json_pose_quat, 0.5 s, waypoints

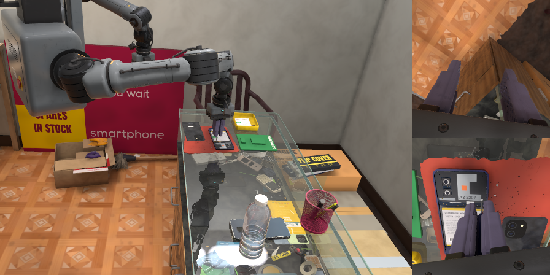R 545 -258 1019, 0 0 -100, -98 20 0, 9. L 475 252 1061, 0 -1 -100, 100 0 0, 50. Base. Camera -258 -1244 1723, 52 69 -50, 82 -56 9
{"right": {"position": [0.545, -0.258, 1.019], "rotation": [0.003, -0.633, 0.774, 0.000], "gripper": 0.009}, "left": {"position": [0.475, 0.252, 1.061], "rotation": [0.003, 0.706, 0.708, -0.002], "gripper": 0.050}, "base": [0.000, 0.000, 0.000]}

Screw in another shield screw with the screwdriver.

{"right": {"position": [0.542, -0.257, 1.017], "rotation": [0.002, -0.090, 0.996, 0.000], "gripper": 0.000}, "left": {"position": [0.474, 0.253, 1.061]}}
